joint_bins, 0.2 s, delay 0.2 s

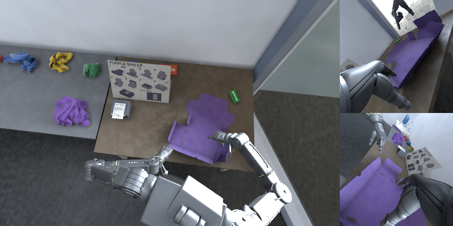R joints 48 41 -67 101 78 -57 -34, 457 -75 168, 0 0 -100, 14 99 0, 61, tips 12 -11 103, 13 89 104, 5 37 62, -8 34 56, -18 33 50. L joints -14 57 -50 136 -23 -55 67, 291 163 102, 16 -3 -99, -95 25 -16, 47, tips 13 2 106, 12 -78 107, 5 -37 62, -8 -34 55, -18 -32 50. Torso joints 842. Base. Camera 106 72 1374, 32 14 -94, 37 -93 -1

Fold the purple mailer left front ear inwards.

128 128 128 128 128 128 128 192 128 128 128 128 128 128 128 128 128 128 128 128 128 128 128 128 128 128 128 128 128 128 32 128 128 128 128 129 128 128 128 126 128 128 127 128 127 127 128 128 128 128
